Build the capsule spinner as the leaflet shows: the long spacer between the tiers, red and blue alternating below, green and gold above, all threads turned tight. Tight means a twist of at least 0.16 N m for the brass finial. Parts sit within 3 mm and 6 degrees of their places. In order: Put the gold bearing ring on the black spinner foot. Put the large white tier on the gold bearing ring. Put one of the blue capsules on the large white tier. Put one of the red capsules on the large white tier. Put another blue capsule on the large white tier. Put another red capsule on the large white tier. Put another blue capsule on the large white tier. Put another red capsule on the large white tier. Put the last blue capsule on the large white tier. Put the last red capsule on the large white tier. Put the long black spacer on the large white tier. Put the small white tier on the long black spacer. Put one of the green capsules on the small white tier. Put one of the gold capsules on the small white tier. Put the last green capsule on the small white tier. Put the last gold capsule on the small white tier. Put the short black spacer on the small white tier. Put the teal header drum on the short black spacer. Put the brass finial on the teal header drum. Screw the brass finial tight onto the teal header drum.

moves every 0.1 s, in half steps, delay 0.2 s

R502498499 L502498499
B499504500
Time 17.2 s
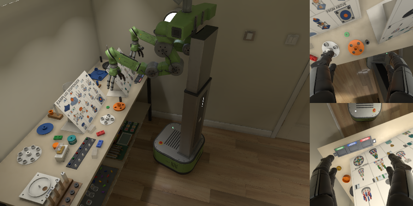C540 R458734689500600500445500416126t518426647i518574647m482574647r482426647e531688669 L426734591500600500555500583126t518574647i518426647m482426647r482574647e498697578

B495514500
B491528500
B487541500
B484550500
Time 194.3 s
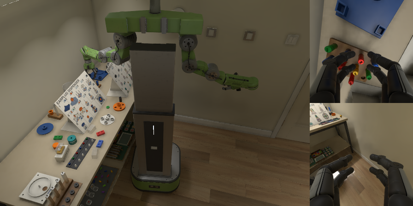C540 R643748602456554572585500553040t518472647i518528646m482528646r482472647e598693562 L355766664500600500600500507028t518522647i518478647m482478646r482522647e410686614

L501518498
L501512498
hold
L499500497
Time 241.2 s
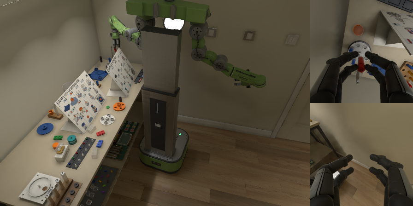C540 R674748615478554582597500526040t518472647i518528646m482528646r482472647e619691589 L408732745500600499496499400014t518515647i518485646m482485646r482516646e454676683

L507594504502512501500
L506590502502510501500
L504572501502508501500
L502548501502506501500
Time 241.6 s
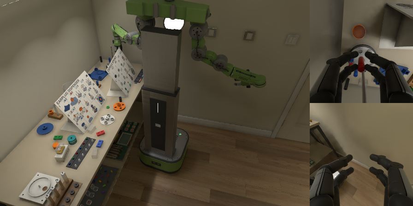C540 R674748615478554582597500526040t518472647i518528646m482528646r482472647e619691589 L410752746500600499488499401014t518515647i518485646m482485646r482515646e454683684

L500524500502504501500
L501512498
L499502497
hold
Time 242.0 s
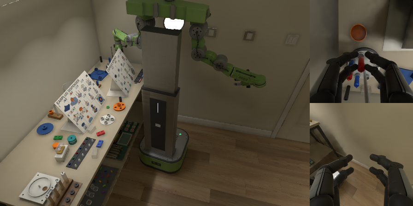C540 R674748615478554582597500526040t518472647i518528646m482528646r482472647e619691589 L410759747500600500485500401014t518515647i518485646m482485646r482515646e454686685

hold
hold
L503504499501500503500
L505508497502500507500
L507512498501500509500r500494499
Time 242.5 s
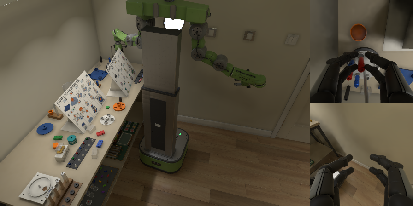C540 R674748615478554582597500526040t518472647i518528646m482528646r482472647e619691589 L410759747500600500485500401014t518515647i518485646m482485646r482515646e455686684

L507512498501500509500
L505516497
L501518498t500497500i500502500m500503499r500496499
L498518499t500495500i500505500m500501500r500499499
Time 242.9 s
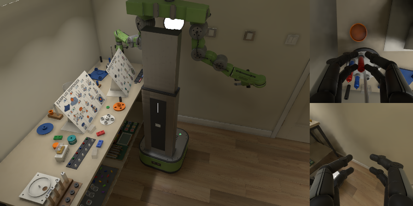C540 R674748615478554582597500526040t518472647i518528646m482528646r482472647e619691589 L412762747494600501485500401014t518515647i518485646m482485647r482515647e458689682

L498518499t500495500m500501500
L500512500t500495500i500505500m500501500
L499506504t500495500i500505500m500501500r500499500
L496502513500502500500t500495500i500505500
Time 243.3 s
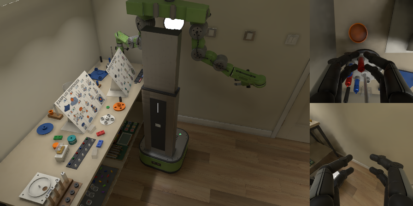C540 R674748615478554582597500526040t518472647i518528646m482528646r482472647e619691589 L412765747494600501485500401005t518511647i518489647m482484647r482516647e457690683

L491500522t500496500i500505500
L486498529500502500500t500498499i500504498m500507498r500494498
L484498531500504500500t500493496i500510494m500513495r500487495
L481498526t500498498i500504497m500506498r500494498
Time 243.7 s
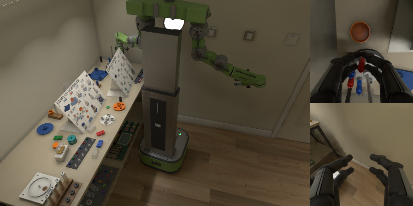C540 R674748615478554582597500526040t518472647i518528646m482528646r482472647e619691589 L411766750494600501484500401000t518506647i518493647m482484647r482516647e455688688

L481500519502502501500t500497499i500504499m500505499r500496499
L486500510502502501500t500497499i500504499
L492498506
Lt500501500i500500499m500497501r500503501
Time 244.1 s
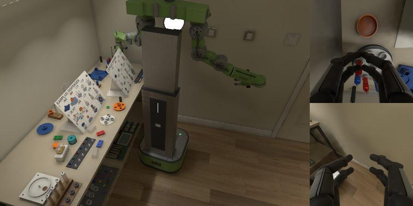C540 R673748615478554582597500526040t518472647i518528646m482528646r482472647e619691589 L407766755494600501482500402000t518506646i518493646m482492645r482509645e451685692

Lt500510500i500491500m500490501r500509501
Lt500515500i500486500m500487501r500512501
Lt500514500i500486501m500489501r500511501
Lt500508500
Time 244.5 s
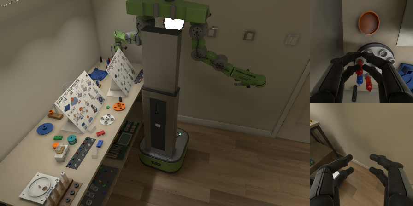C540 R674748615478554582597500526040t518472647i518528646m482528646r482472647e619691589 L407766756494600501481500402005t518511647i518490646m482487646r482513646e451684693

hold
hold
Lm500499500
hold
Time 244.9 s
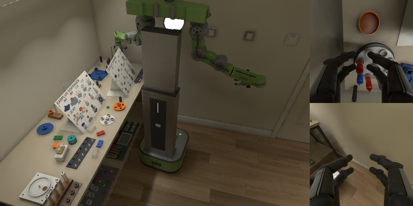C540 R674748615478554582597500526040t518472647i518528646m482528646r482472647e619691589 L407766756494600501481500402027t518522647i518478647m482478647r482522646e451684693

hold
L499490497
L499478497
L501456498
L503438497e507492492
L503420497e507488492
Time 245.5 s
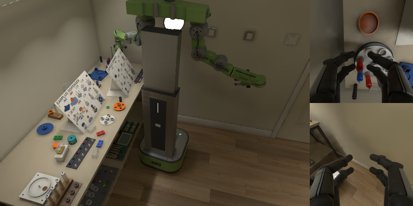C540 R673748615478554581597500526040t518472647i518528646m482528646r482472647e619691589 L407762756494600501481500402027t518522647i518478647m482478647r482522646e452684692

L503412497
L503402499
L501396498
L499392497
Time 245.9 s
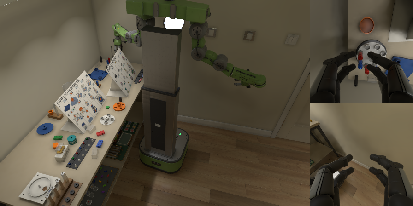C540 R674748615478554582597500526040t518472647i518528646m482528646r482472647e619690589 L407744756494600502481501402027t518522647i518478647m482478647r482522646e453680690

L498392499
L496392499
L496398499
L497418497
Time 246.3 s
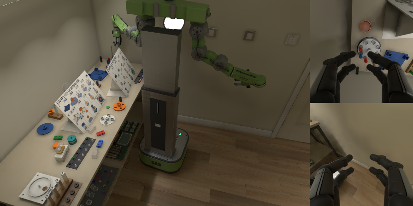C540 R674748615478554582597500526040t518472647i518528646m482528646r482472647e619690589 L407722756494600502481501402027t518522647i518478647m482478647r482522646e453670691

L499442497
L499472497
hold
hold
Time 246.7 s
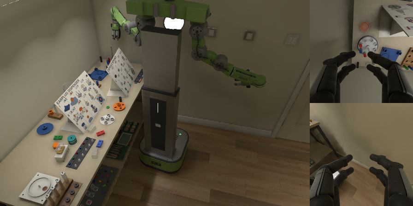C540 R674748615478554582597500526040t518472647i518528646m482528646r482472647e619690589 L407709756494600502481500402027t518522647i518478647m482478647r482522646e452662692

L499498497
hold
B497500504
B488498514
B475496530
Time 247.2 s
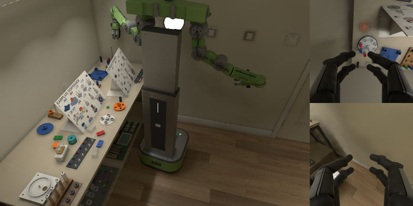C540 R674748615478554581597500526040t518472647i518528646m482528646r482472647e619690589 L407709756494600501481500402027t518522647i518478647m482478647r482522646e451662691

B462494545
L495494483 B452493558
B444491567
B439489573
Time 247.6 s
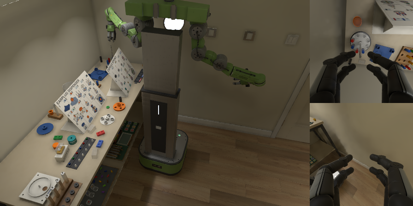C540 R670748619471554579594500535040t518472647i518528646m482528646r482472647e617690587 L391710734494600500491499400027t518522647i518478647m482478647r482522646e439662668

B438488574
B441489571
B447491565
B455492556
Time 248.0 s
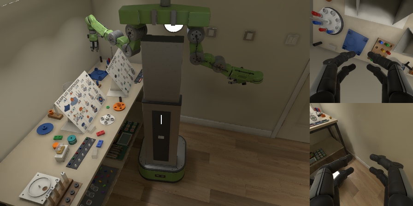C540 R658748623455554571584499553040t518472647i518528646m482528646r482472647e614690582 L362710677494600500512500401027t518522647i518478647m482478647r482522646e423662625

B466494543
B478497527
hold
hold
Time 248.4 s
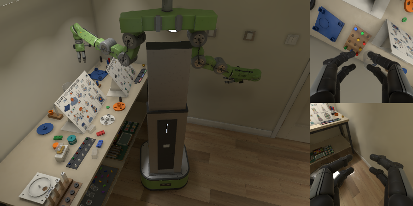C540 R652748625445553564576500565040t518472647i518528646m482528646r482472647e613690579 L350709635494600499526501403027t518522647i518478647m482478647r482522646e418662597

hold
hold
hold
hold
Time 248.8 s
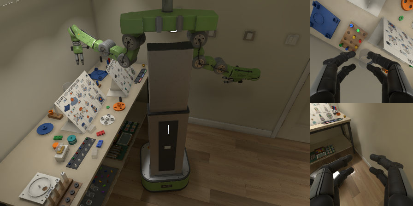C540 R651748627444554563575500566040t518472647i518528646m482528646r482472647e613690579 L350710635494600498527500404027t518522647i518478647m482478647r482522646e418662597

hold
hold
hold
hold
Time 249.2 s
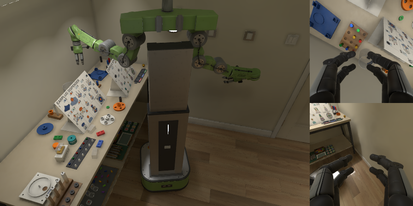C540 R651748626444554564575500566040t518472647i518528646m482528646r482472647e613690579 L350709633494600499527500404027t518522647i518478647m482478647r482522646e418662597

L501502501
L506512506500496500500
L513528510501490499500
L523554522501482499500
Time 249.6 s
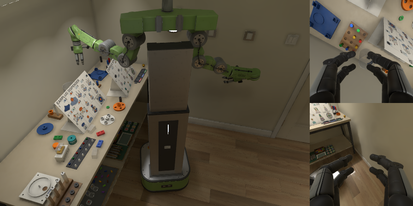C540 R651748627444554563575500566040t518472647i518528646m482528646r482472647e613690579 L350710635494600498527500404027t518522647i518478647m482478647r482522646e419663597

L529574533501476499500
L533584540501474499500
L535586542503472497500
L535588542503472497500
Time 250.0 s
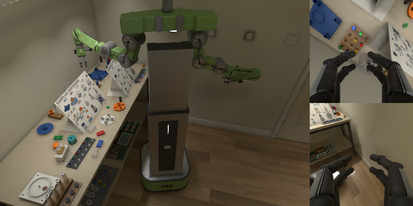C540 R651748626444554563575500566040t518472647i518528646m482528646r482472647e613690579 L355722640496600498540500408027t518522647i518478647m482478647r482522646e421669599

L535588539501472499500
L535586539503472500500
L535586539504472499500
L535586539504472499500
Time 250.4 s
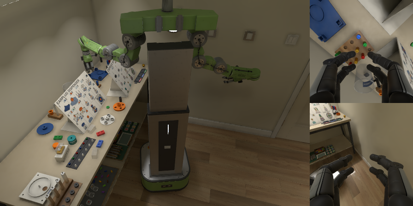C540 R651748627444554563575500566040t518472647i518528646m482528646r482472647e613690579 L362740649498600498558500418027t518522647i518478647m482478647r482522646e424675603

L530580538504474499500
L525562529501480499500
L514540520503486500500
L507520510503492500500
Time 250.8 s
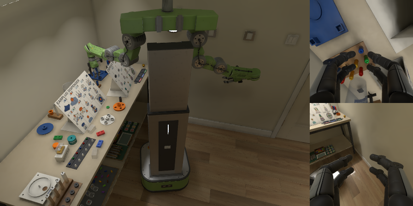C540 R651748627444554563575500566040t518472647i518528646m482528646r482472647e613690579 L369758657500600499572500431027t518522647i518478647m482478647r482522646e424679608

L504510501
hold
hold
hold
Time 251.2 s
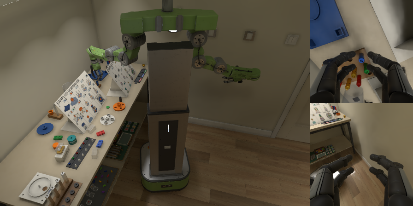C540 R651748627444554563575500566040t518472647i518528646m482528646r482472647e613690579 L370762659500600500576500435027t518522647i518478647m482478647r482522646e424680609

hold
L499506499
L500512497
L499522496
L499532496
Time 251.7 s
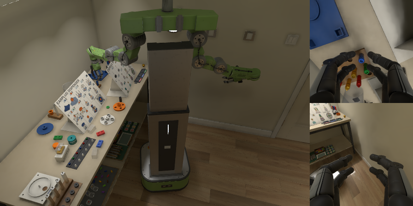C540 R651748627444554563575500566040t518472647i518528646m482528646r482472647e613690579 L370763659500600500576500435027t518522647i518478647m482478647r482522646e424680609

L500534497
L500528500
L501518499500500503500
L500510497
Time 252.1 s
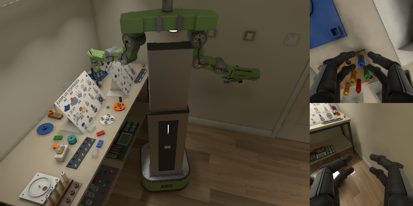C540 R651748627444554563575500566040t518472647i518528646m482528646r482472647e613690579 L370769659500600500576500435027t518522647i518478647m482478647r482522646e423681610

hold
hold
hold
Lt500497500i500504500m500503500r500498500
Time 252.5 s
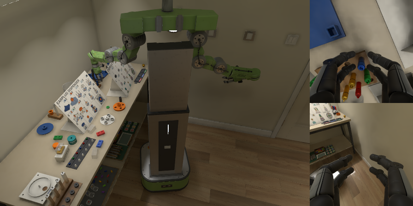C540 R651748627444554563575500566040t518472647i518528646m482528646r482472647e613690579 L370772659499600500576500435027t518522647i518478647m482478647r482522646e423682610

Lt500495500i500506500m500505500r500496500
Lt500495500r500495500
Lt500496500m500505500r500496500
Lt500498499i500504498m500503499r500498499
Lt500492497i500512495m500511496r500490496
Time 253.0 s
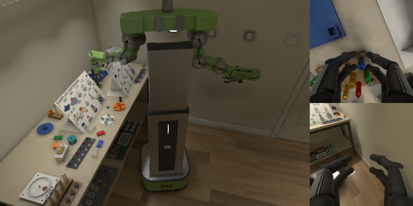C540 R651748627444554563575500566040t518472647i518528646m482528646r482472647e613690579 L370772659499600500576500435018t518517647i518483647m482482647r482518646e423682610

Lt500488495i500519492m500518492r500482493
Lt500488495i500517493m500518492r500481493
Lt500494497i500510496m500516493r500483493
Lt500507503i500488505m500499501r500499501
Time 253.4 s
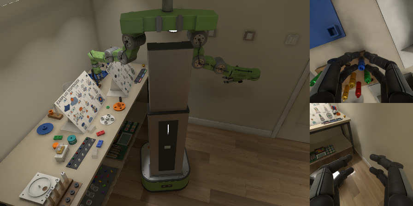C540 R651748627444554563575500566040t518472647i518528646m482528646r482472647e613690579 L370772659499600500576500435000t518508643i518496642m482485646r482516645e423682610

hold
Lt500506503i500489504m500500501r500499501
Lm500501501r500498501
hold
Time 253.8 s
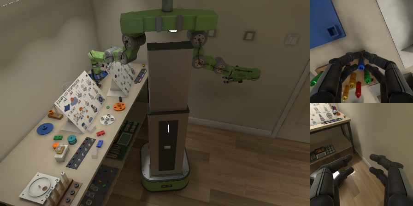C540 R651748627444554563575500566040t518472647i518528646m482528646r482472647e613690579 L370772659499600500576500435010t518514646i518488646m482483647r482517647e423682610

Lm500502500
Lm500503499
Lr500497499
Lm500503499
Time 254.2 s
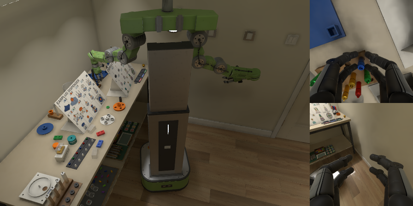C540 R651748627444554563575500566040t518472647i518528646m482528646r482472647e613690579 L370772659499600500576500435014t518515647i518485646m482483648r482516648e423682610

Lm500503499r500497498
L500496497r500497498
L500492497501500499500m500504498
L500482497
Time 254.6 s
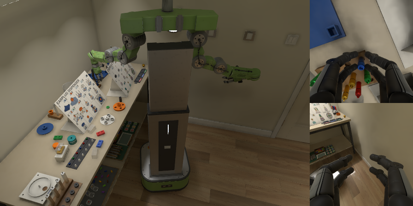C540 R651748627444554563575500566040t518472647i518528646m482528646r482472647e613690579 L370772659499600500576500435014t518515647i518485646m482483647r482516647e423682610

L500470497r500496498
L493454493
L481440485499502499500
L466432475499504499500m500504499e486480489
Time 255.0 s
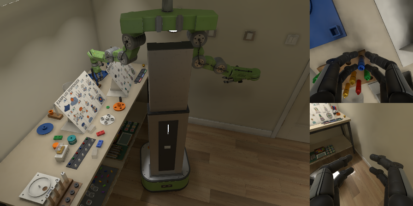C540 R651748627444554563575500566040t518472647i518528646m482528646r482472647e613690579 L370767659500600500576500435014t518515647i518485646m482484647r482516647e424681608

L451428467499506499500m500505499r500496499
L444426460501506499500
Re500498500 L440424459501506499500m500505498r500495499e469476486
L440426456499504499500m500505498e464474488
